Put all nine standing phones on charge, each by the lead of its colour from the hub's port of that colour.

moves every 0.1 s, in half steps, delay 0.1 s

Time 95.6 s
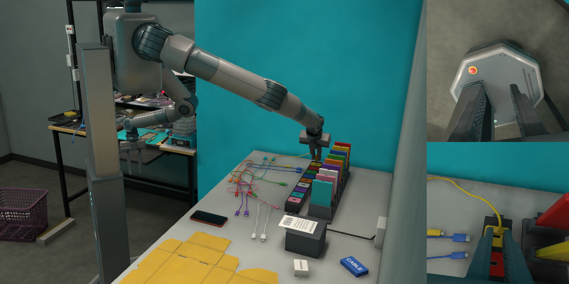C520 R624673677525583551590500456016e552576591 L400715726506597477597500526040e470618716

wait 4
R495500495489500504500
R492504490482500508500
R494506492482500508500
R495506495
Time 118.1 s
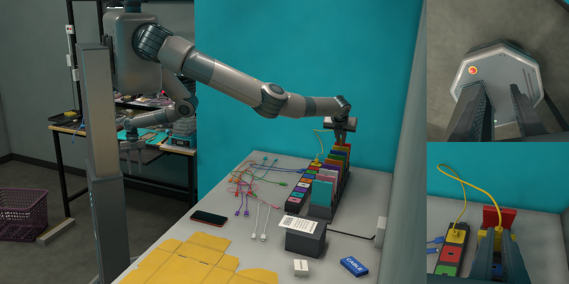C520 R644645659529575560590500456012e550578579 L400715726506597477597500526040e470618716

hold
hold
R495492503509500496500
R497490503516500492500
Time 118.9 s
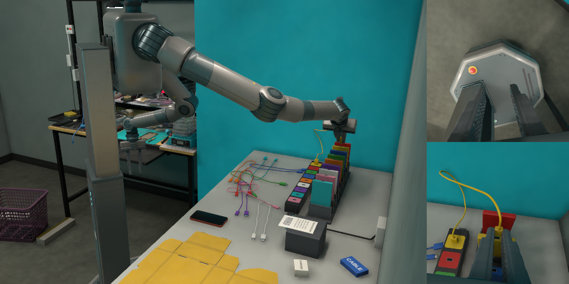C520 R644644660532569565590500456012e548581576 L400715726506597477597500526040e470618716

R498496501
hold
hold
hold
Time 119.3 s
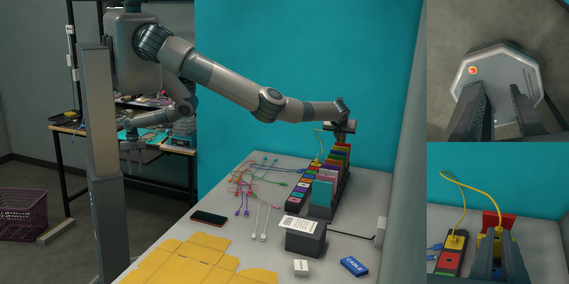C520 R644644660532568566590500456012e548581576 L400715726506597477597500526040e470618716

hold
R496500499
R496504499
R496508499
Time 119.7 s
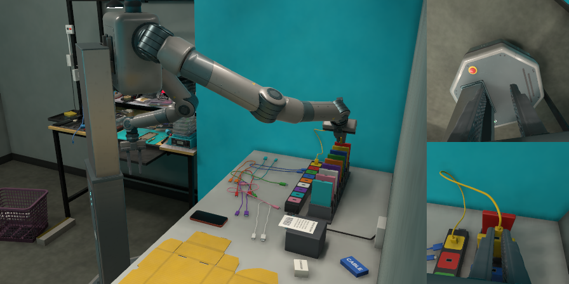C520 R644644659532568566590500456012e548581576 L400715726506597477597500526040e470618716

R496510499
R496510499
R496514501
R496518501
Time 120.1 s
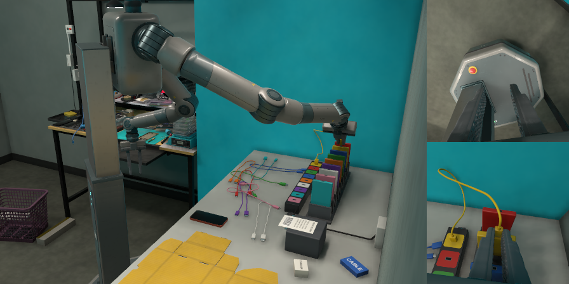C520 R644647659532568566590500456012e548582577 L400715726506597477597500526040e470618716

R496524501
R494530499
R494532499
hold
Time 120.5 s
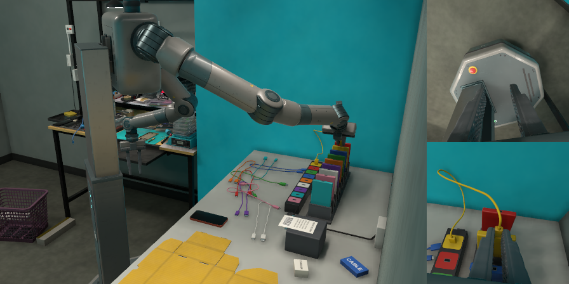C520 R644647659534566567590499456012e547583578 L400715726506597477597500526040e470618716

R494530499
hold
hold
R492512498
R492496498
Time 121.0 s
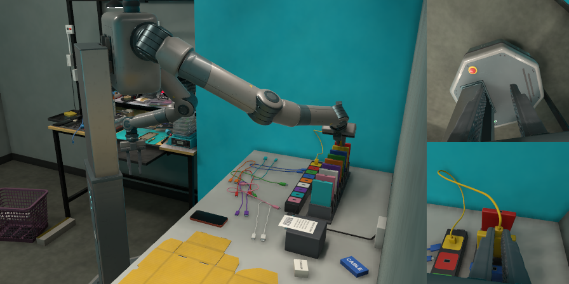C520 R644647659534566568590499456012e547584579 L400715726506597477597500526040e470618716

R494490499
R494486501
R494484501
hold
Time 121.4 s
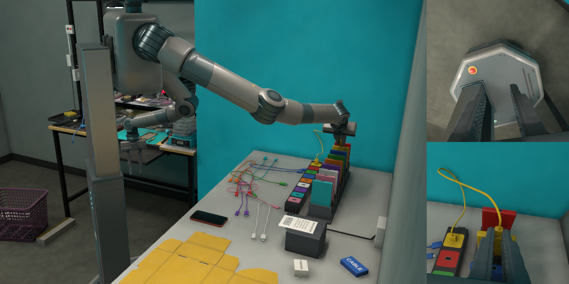C520 R644646659532568565590500456012e548582577 L400715726506597477597500526040e470618716

R494492499
hold
hold
hold
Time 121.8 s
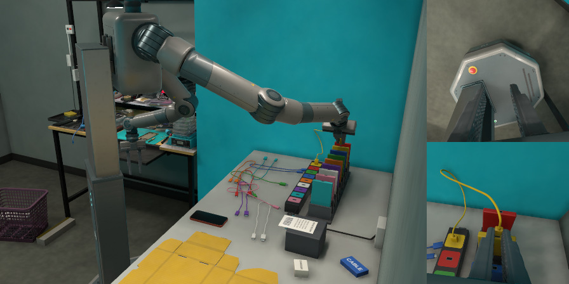C520 R644645659532568566590500456012e548582576 L400715726506597477597500526040e470618716

hold
hold
R496496501491500504500
R498496500484500508500
R498498501484500508500
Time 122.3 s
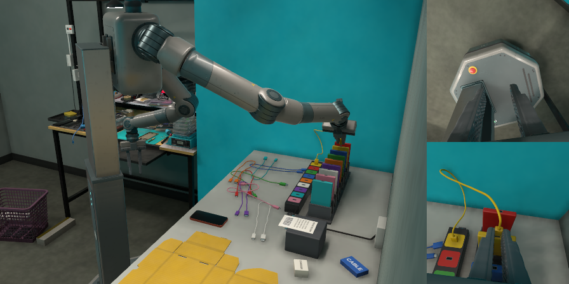C520 R644646659532569565590500456012e548582576 L400715726506597477597500526040e470618716

R498500501
R497504503
R499502506
R501502506
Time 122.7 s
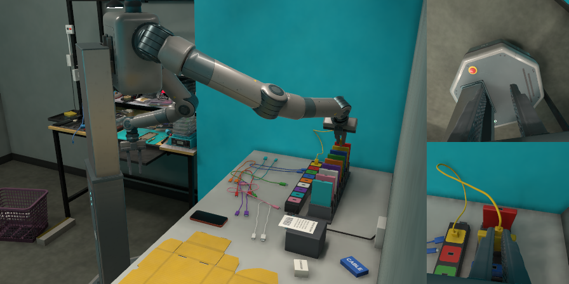C520 R644646659529575560590500456012e550579580 L400715726506597477597500526040e470618716

R500500508
R499500506
R497502503
R496502501
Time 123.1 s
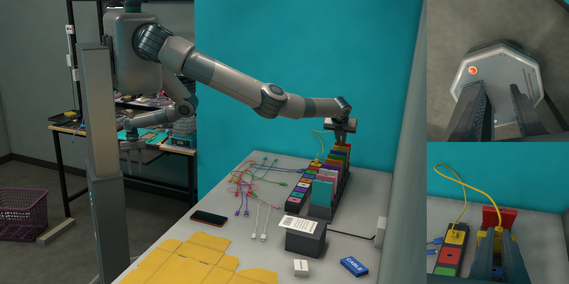C520 R645647660529575560590500456012e550579582 L400715726506597477597500526040e470618716

R496504501
hold
hold
hold
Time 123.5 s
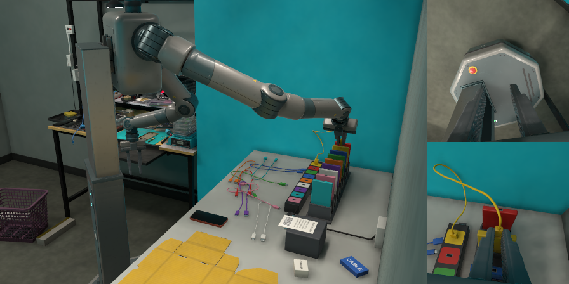C520 R645647660529574560590500456012e550579582 L400715726506597477597500526040e470618716

R496504501
R496510501
R496514501
R496520499
R494522499
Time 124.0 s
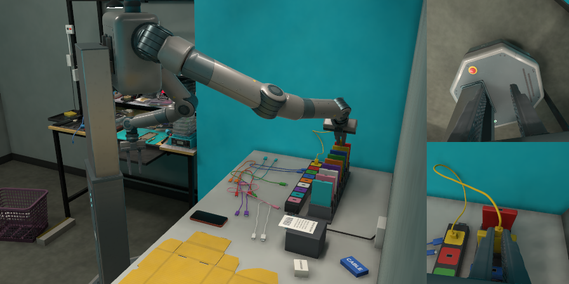C520 R645648660530574560590500456012e550579582 L400715726506597477597500526040e470618716

R494520499
R494518499
hold
R494520499
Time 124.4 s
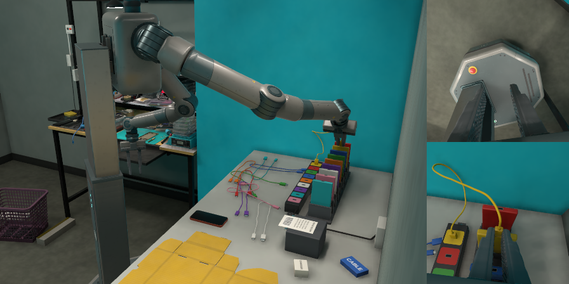C520 R645648660530573561590500456012e550580583 L400715726506597477597500526040e470618716

hold
hold
R494510499
R494502499
R494500499
